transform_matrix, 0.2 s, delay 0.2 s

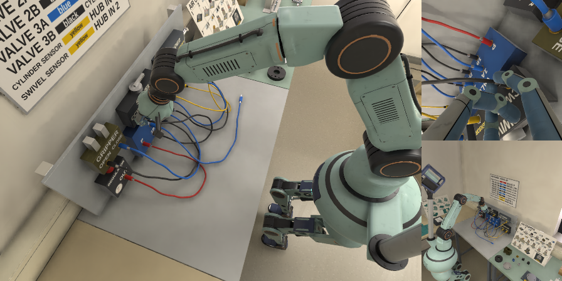R 628 101 202, 42 -1 -91, 91 0 42, 17, tips 0 28 100, 10 5 147, -9 5 147. Base. Camera 312 435 787, 17 -49 -86, -94 -34 1
matrix: 0.001 0.907 0.420 0.628 1.000 0.003 -0.008 0.101 -0.008 0.420 -0.907 0.202; gripper: 0.017; thumb: 0.000 0.028 0.100; index: 0.010 0.005 0.147; middle: -0.009 0.005 0.147
base: 0.000 0.000 0.000

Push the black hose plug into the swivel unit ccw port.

matrix: 0.001 0.908 0.419 0.625 1.000 0.002 -0.008 0.101 -0.008 0.419 -0.908 0.203; gripper: 0.032; thumb: 0.000 0.029 0.103; index: 0.018 0.011 0.146; middle: -0.018 0.011 0.146
